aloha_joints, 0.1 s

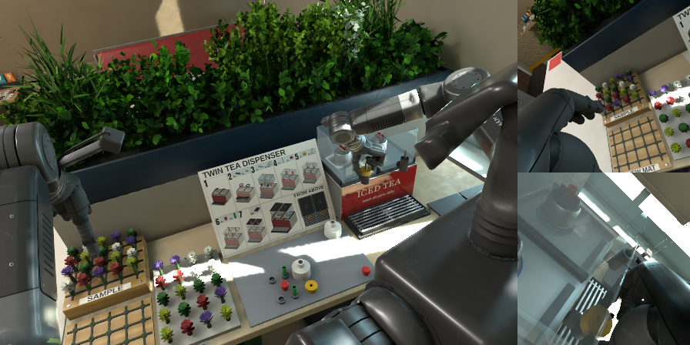R joints 108 33 -120 87 84 -102 145, 503 -298 1014, 0 -3 -100, -10 -99 3, 23, tips 18 20 124, 14 72 125, 6 45 70, -10 42 62, -22 41 56. L joints 10 113 21 94 110 -81 12, 378 464 1313, 0 0 -100, -100 0 0, 96, tips 15 12 123, 21 -106 124, 4 -106 125, -13 -107 122, -28 -104 102. Torso joints 345. Base. Camera -143 393 1670, 74 -36 -56, -51 -85 -13
[0.169, 1.980, 0.374, 1.635, 1.925, -1.407, 0.209, 1.00, 0.015, 0.012, 0.123, 0.021, -0.106, 0.124, 0.004, -0.106, 0.125, -0.013, -0.107, 0.122, -0.028, -0.104, 0.102, 1.882, 0.573, -2.100, 1.510, 1.462, -1.783, 2.522, 0.24, 0.018, 0.020, 0.124, 0.014, 0.072, 0.125, 0.006, 0.045, 0.070, -0.010, 0.042, 0.062, -0.022, 0.041, 0.056, 0.345, 0.000, 0.000, 0.000]

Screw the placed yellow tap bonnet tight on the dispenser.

[0.170, 1.979, 0.373, 1.634, 1.925, -1.408, 0.207, 1.00, 0.015, 0.012, 0.123, 0.021, -0.106, 0.124, 0.004, -0.106, 0.125, -0.013, -0.107, 0.122, -0.028, -0.104, 0.102, 1.882, 0.572, -2.100, 1.510, 1.463, -1.784, 2.523, 0.22, 0.002, 0.023, 0.124, 0.029, 0.070, 0.125, 0.006, 0.045, 0.069, -0.010, 0.042, 0.061, -0.021, 0.041, 0.056, 0.345, 0.000, 0.000, 0.000]
